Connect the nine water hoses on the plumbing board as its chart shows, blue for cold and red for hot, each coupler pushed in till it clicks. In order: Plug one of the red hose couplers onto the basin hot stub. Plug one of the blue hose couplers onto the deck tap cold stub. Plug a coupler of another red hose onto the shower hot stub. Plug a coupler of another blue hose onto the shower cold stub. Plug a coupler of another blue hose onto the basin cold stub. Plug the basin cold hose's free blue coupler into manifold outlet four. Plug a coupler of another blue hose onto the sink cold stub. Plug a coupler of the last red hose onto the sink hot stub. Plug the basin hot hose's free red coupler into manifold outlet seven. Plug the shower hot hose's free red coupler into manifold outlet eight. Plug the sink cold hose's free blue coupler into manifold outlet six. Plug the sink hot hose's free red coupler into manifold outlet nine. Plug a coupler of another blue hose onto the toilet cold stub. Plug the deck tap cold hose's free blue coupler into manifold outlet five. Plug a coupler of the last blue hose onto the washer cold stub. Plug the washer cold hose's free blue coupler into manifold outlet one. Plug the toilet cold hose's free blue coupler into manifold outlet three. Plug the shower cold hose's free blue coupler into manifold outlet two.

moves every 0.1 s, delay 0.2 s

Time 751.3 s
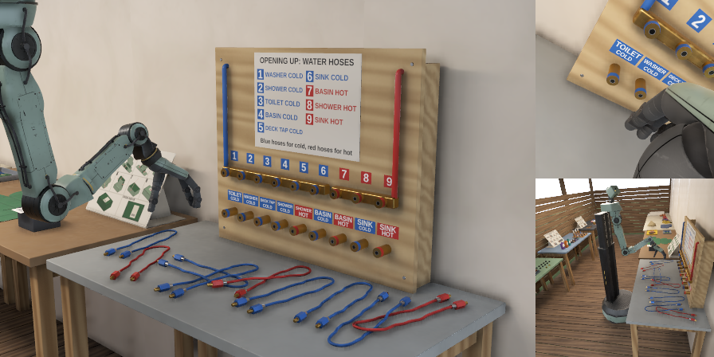C511 R423621765500600500587500550115t519487648i527625649m505626650r484626645e352599683

hold
Rm500498500
Ri497500500m500477498r500488501
Ri495500500m501448482r500451492
Ri493500499m502436455r502430465
Rm502455450r503442438
Rm502481465r503474446
Rm501496487r501495471
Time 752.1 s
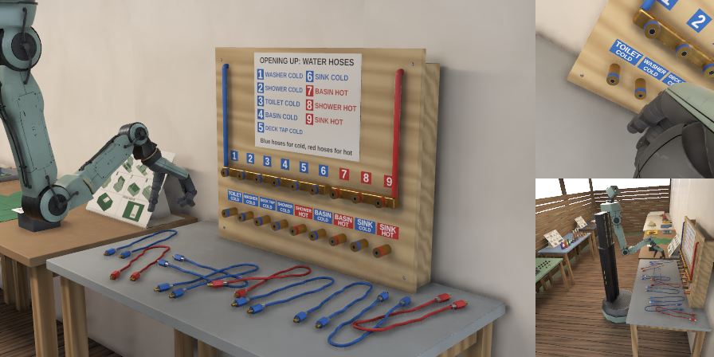C511 R423621765500600500587500550083t519487647i520622650m507557608r486553609e352599683

Rm500498492
Rm500500494
Rm500500496r500500499 B500500496
B500500484
B500500469
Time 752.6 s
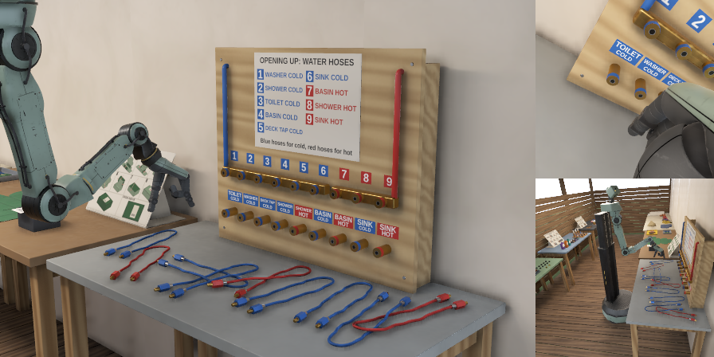C511 R423621765500600500587500549081t520487647i520621650m508553590r487548580e352599683

R501500499 B500500457
B500500450
R501500499 B500500449
B500500453
B500500462
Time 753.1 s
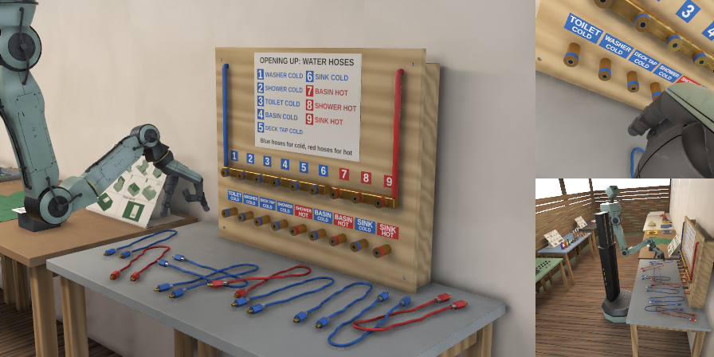C511 R439621748500600500594500535081t520487647i520621650m508553590r487548580e355599679

B500500474
B501500489
R499500501 B508500498
B521500501
B534500501
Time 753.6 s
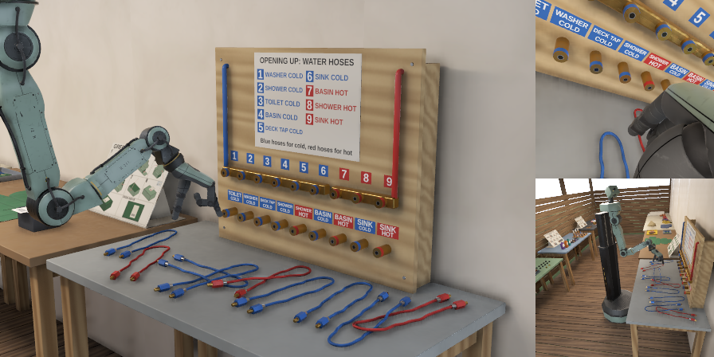C511 R446621738500600500596500527081t520487647i520621650m508553590r487548580e357599676

B543500501
R504502501 B547500501
B544500501
B536500501
B524500500
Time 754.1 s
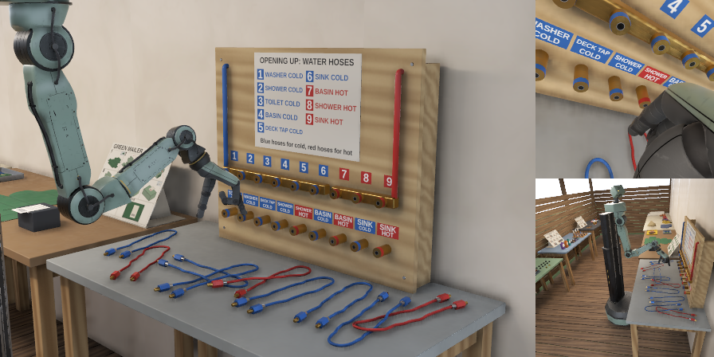C511 R468621745500600500596500527081t520487647i520621650m508553590r487548580e379599683

B510500501
B501500506
B499500516
B500500528
R500501502 B500500538
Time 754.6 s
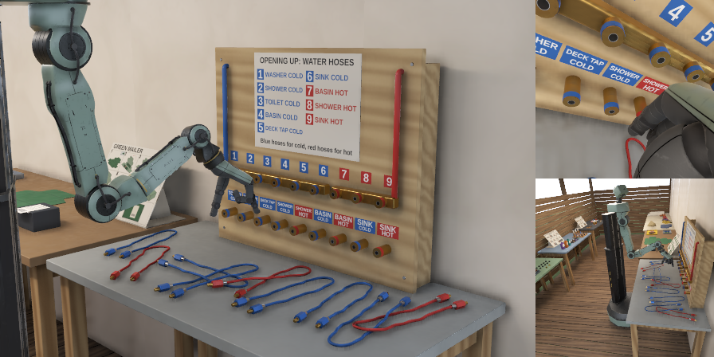C511 R473621748500600500596500529081t520487647i520621650m508553590r487548580e385599685

B500500546
B500500552
B500500557
R499499500 B500500561
B500500563
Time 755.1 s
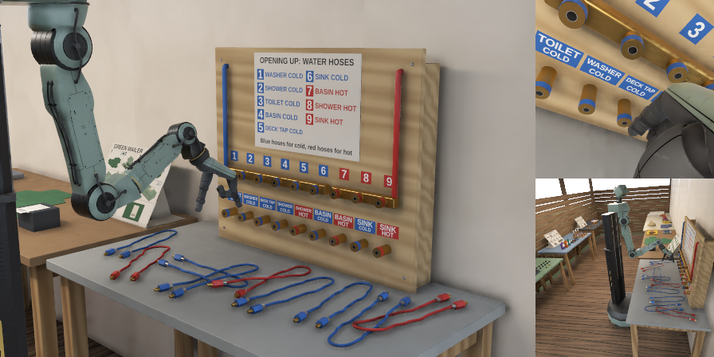C511 R457621767500600500590500544081t520487647i520621650m508553590r487548580e382599689

B500500562
B500500559
B500500554
B500500548
B500500540
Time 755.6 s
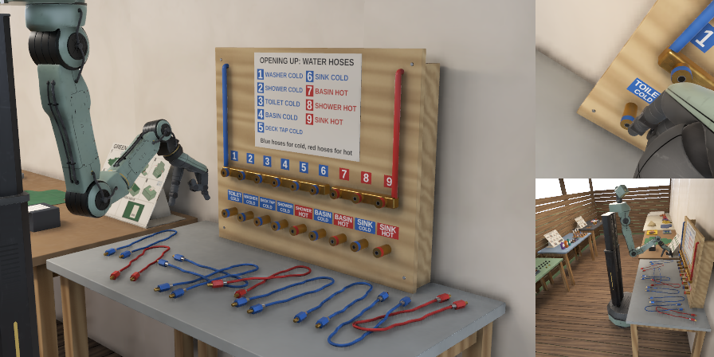C511 R429621790500600500576500565081t520487647i520621650m508553590r487548580e375599697

B500500530
R501500499 B500500520
R501500499 B500500509
R501500499
hold
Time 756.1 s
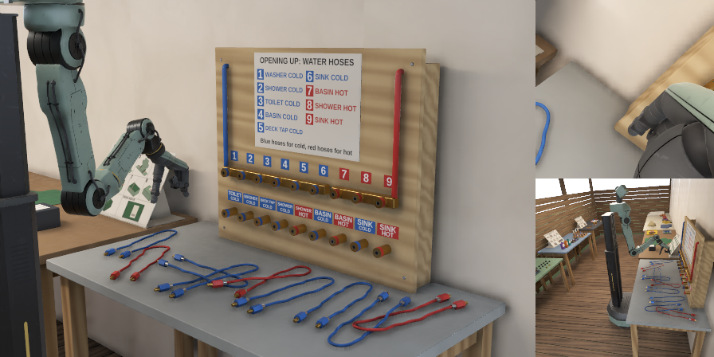C511 R416621797500600500569500572081t520487647i520621650m508553590r487548580e372599699

hold
hold
R507500487t500501500i499500500
R515500473500502500500t500504501i500496500
R521502461498507498500t500507501i500493500
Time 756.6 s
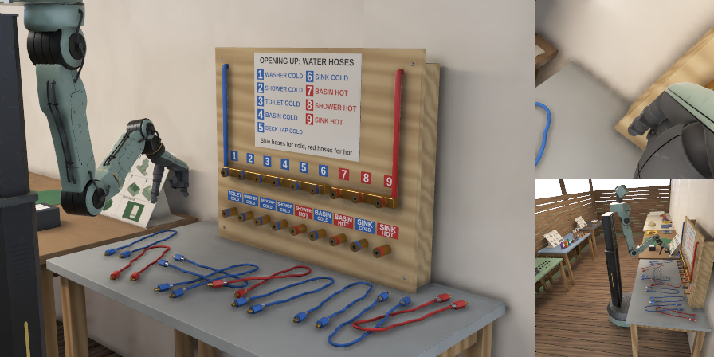C511 R418621795500600500569500572080t520487648i520620650m508553590r487548580e372599697

R524505453496511497500t500509501i500491500
R527507448495515496500t500511500i500491500
R528508447494519496500t500511500i500490500
R528509446493521496500t500511500i500490497
R529510445492522496500t500509499i500490490
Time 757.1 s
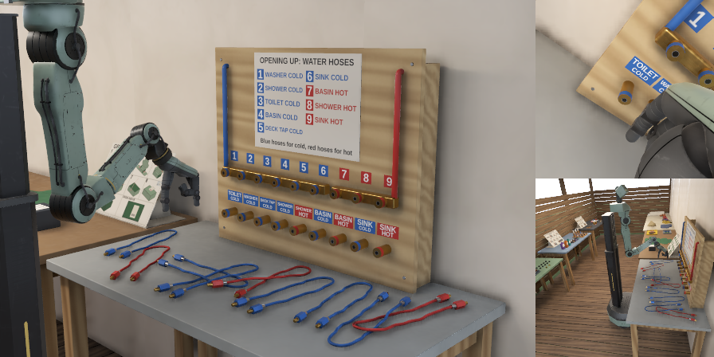C511 R432624769504600494584500555059t520502649i520607650m508553590r487548580e368601685

R529509446491522496500t500510494i501490486
R529509446490523497500t500511486i502491484
R529510446489524497500t502511482i503491490
R529510446489525498500t502508486i501495495
R529510447489525499500t501505493i500497499
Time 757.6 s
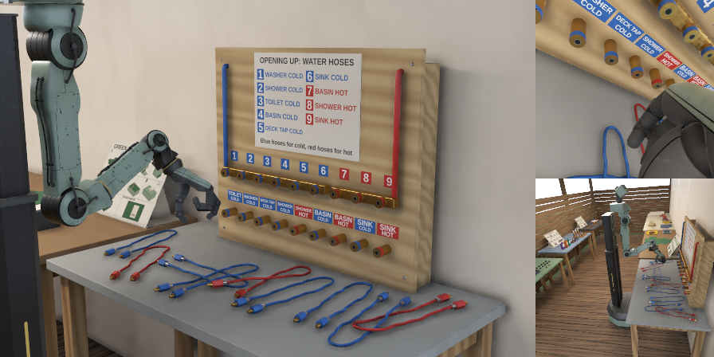C511 R448629739503597477599501515032t521520636i522589631m508553590r487548580e365601681

R530511447489524500500t500504498i500496500
R530512447490523500500
R530513447490523501500
R530515447491522502500t500503500
R530516449492520502500t500501499i500498499
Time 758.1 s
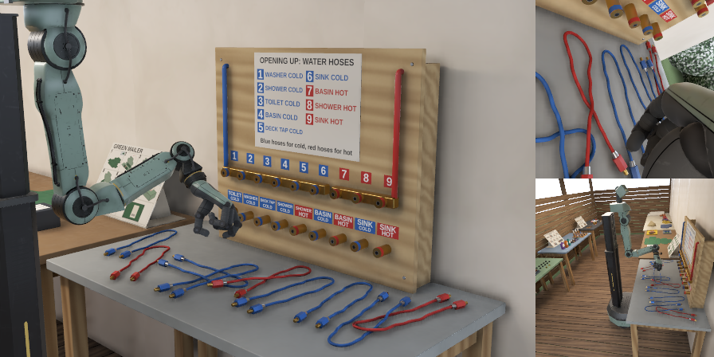C511 R463635709487592462596501471023t522526629i523583630m508553590r487548580e373600687

R527517454493517502500t501505499i501494498m500500497r500500497
R524519460494514501500t501502500i500501500m500499500r501500500
R520521472495509501500t500502500i500499500m500500499r500500499
R515520483497505500500t500500501i500503501m500500502r500500502
R508512492498503500500
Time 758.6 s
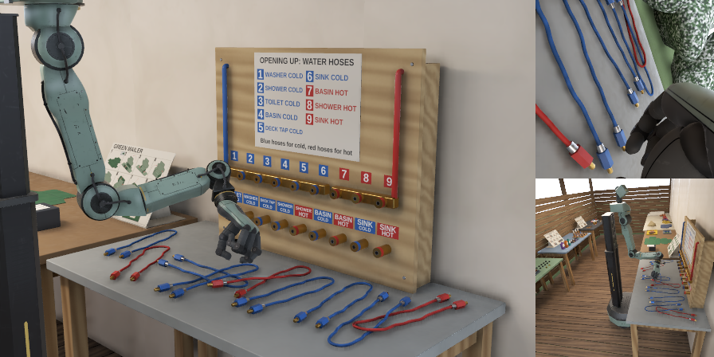C511 R476645686471586459583501444017t522530628i523581630m508552589r487548579e387598691

R502504498m500500501r500500501
R500500500
R499500500500499499500
R500500500
hold
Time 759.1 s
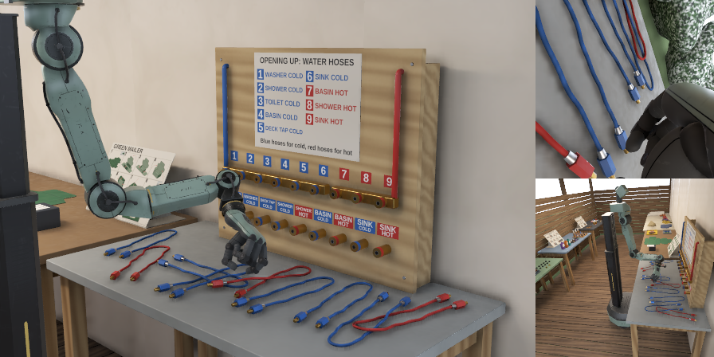C511 R478648684470586458581500442018t522530629i523583630m508552590r487548580e388598691

hold
hold
hold
R500500501
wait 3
R500512499499498501500
R499525498497496501500
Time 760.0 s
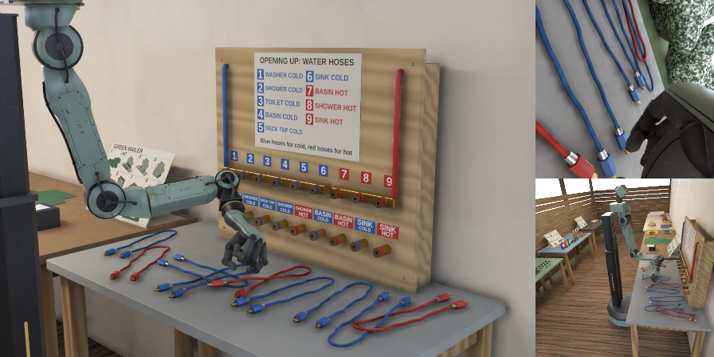C511 R478648684470586458582500442018t522530629i523583630m508552590r487548580e388598691

R498528498497495501500
R498526499497494502500
R499522499498495502500
R500519500499496501500
R500514500
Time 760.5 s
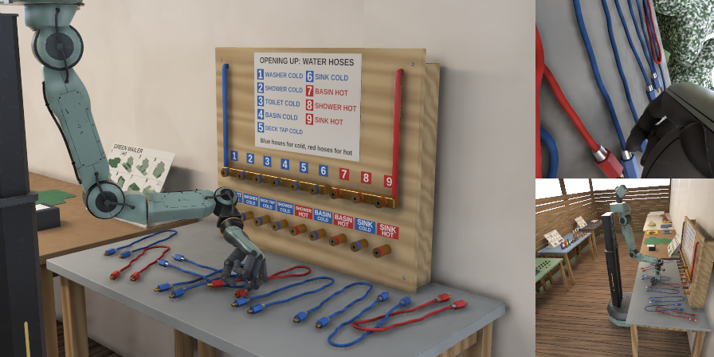C511 R478662683471582451586500449018t522530629i523583630m508552590r487548580e388598691

R499509500
R500504500
Ri499501501
Rt500499500
hold
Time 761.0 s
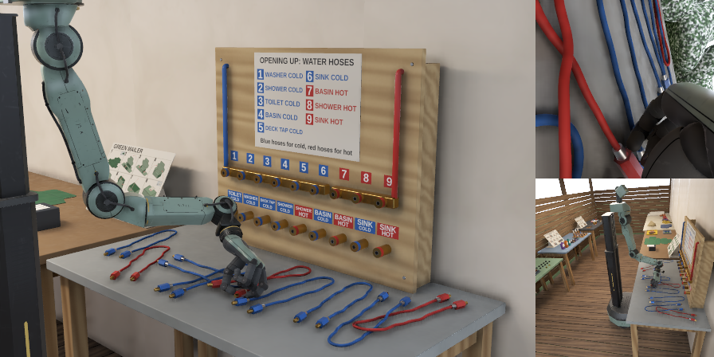C511 R478665683472582450587500451018t522530629i523583630m508552590r487548580e388598691

Rt501502500i500499501
Rt500505500i500496501
Ri500495500
Ri501495500
R498503500i501495500
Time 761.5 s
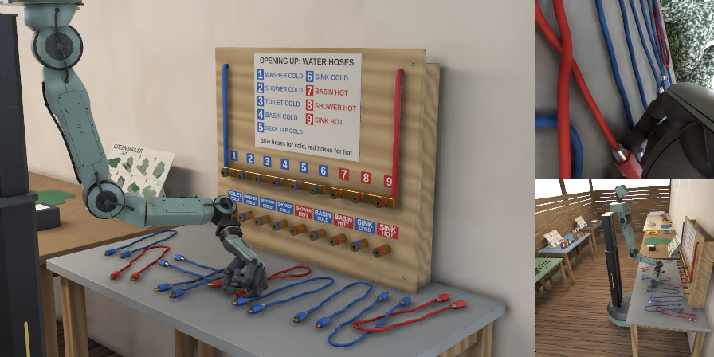C511 R478665683473582450587499451014t522533629i523581631m508552590r487548580e388598691

Rt501502500i501495500
Ri501495500
Rt500503500i501495500
Ri501495500
Rt500503500i501495500
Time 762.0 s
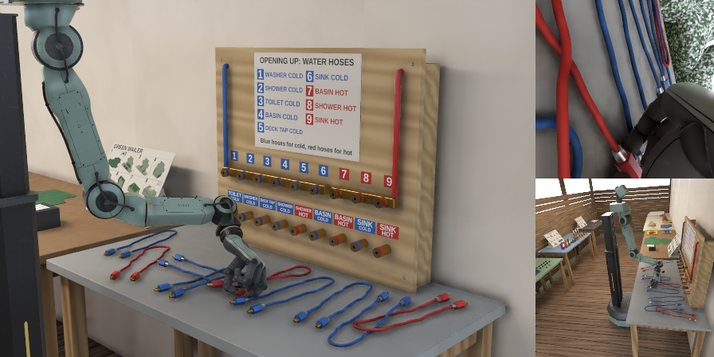C511 R478665683473582450587499451009t523536629i523577631m508552590r487548580e388598691

Ri501495500
Rt500498500i500499500
Rt501507496i502490496m500500498r500500498
Rt502517491i504482490m500499496r500500496
Rt503523487i505477486
Rm500500496r500500496
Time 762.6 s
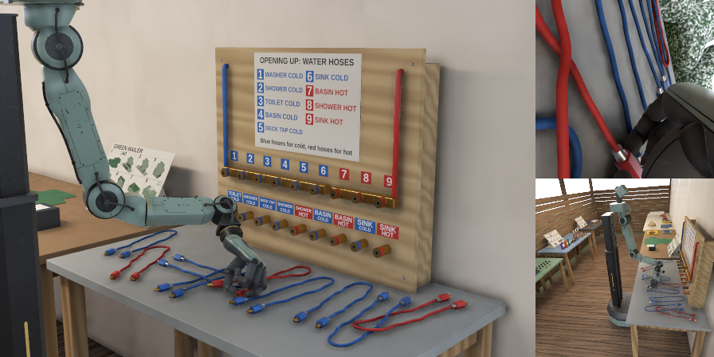C511 R478665683473582450587499451005t523539628i524574630m508552588r487548579e388598691

Rt503520489i504478488m500500496r500500497
Rm500500496r500500497
Rt502520489m500500496r500501497
R499500500500499501500t502521489m500500496r500501497
R502489501500497501500
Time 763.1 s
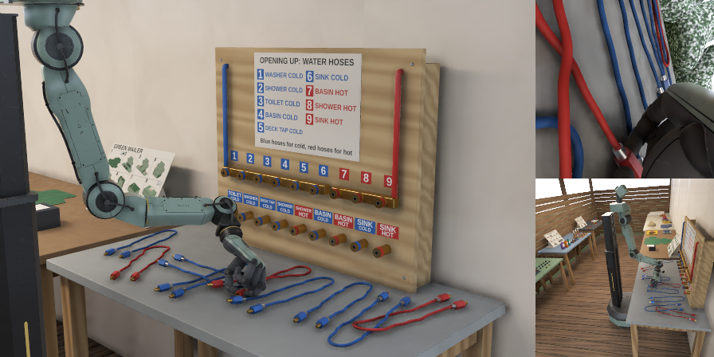C511 R478665683473582450587499451002t523541627i524573629m508552582r487549573e388598691

R507476504501494501500i504478488m500501497r500501497
R513469507501483502500t502520489i504479489
R516470509502472503500t501516492i503482492m500501498r500501497
R516473509502468504500t502519490i503481490m500501498r500501498
R516477508502468504500t502522487i504478487r499501499
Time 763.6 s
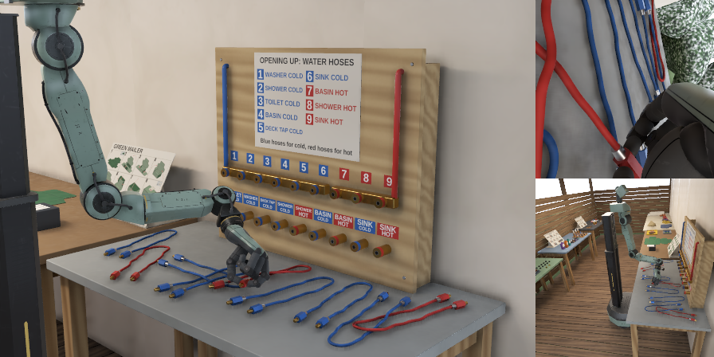C511 R482655686481582447595502469003t523541628i525573629m508553577r487550569e383599689

R516480508502469503500m500501499
R516482508501470503500
R515483508501471503500
R514484508501472503500
R513485507501472502500
